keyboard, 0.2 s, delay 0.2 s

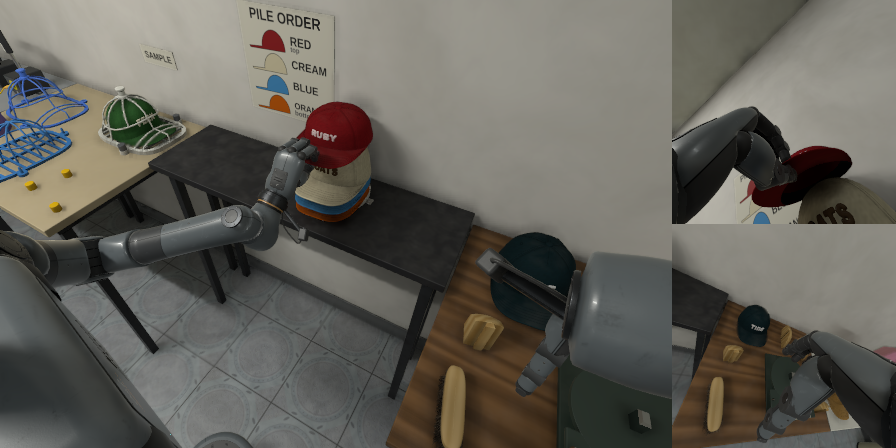R 251 373 180, -1 100 0, 81 0 58, 96, tips 17 -13 122, 29 106 123, 6 107 125, -18 107 121. L -42 442 681, 47 9 88, -8 99 -6, 0, tips 14 -24 125, 23 -37 108, 6 -38 106, -12 -36 102. Base. Camera 656, 1 70 71, 100 -1 0

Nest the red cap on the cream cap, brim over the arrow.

L> f25 w1
